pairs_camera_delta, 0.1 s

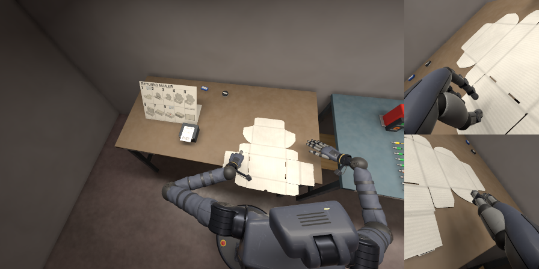R 720 139 1124, -1 32 95, -55 -79 26, 30, tips 56 104 74, 27 144 96, 4 153 102, -18 145 98, -39 120 89. L 234 179 1131, 20 35 92, -42 88 -24, 42, tips 15 -25 124, 21 -57 126, 4 -106 125, -12 -59 122, -28 -61 110. Base. Camera 2022, -10 -45 -89

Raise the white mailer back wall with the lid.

R: position x=+11 y=-2 z=+22 rotation rx=+1.3 ry=-4.5 rz=-7.5 grip=+1 thumb thumb_x=+0 thumb_y=+0 thumb_z=+0 index index_x=+0 index_y=-1 index_z=+1 ring ring_x=+0 ring_y=+0 ring_z=+0 little little_x=+0 little_y=+2 little_z=-3 | L: position x=+8 y=+7 z=+1 rotation rx=+5.5 ry=+4.1 rz=+2.4 grip=-6 thumb thumb_x=+0 thumb_y=-4 thumb_z=+0 index index_x=+0 index_y=+6 index_z=+0 middle middle_x=+0 middle_y=+1 middle_z=+0 ring ring_x=+0 ring_y=+5 ring_z=+0 little little_x=+0 little_y=+6 little_z=+0 | base forward=+0 left=+0 turn_left=+0.0
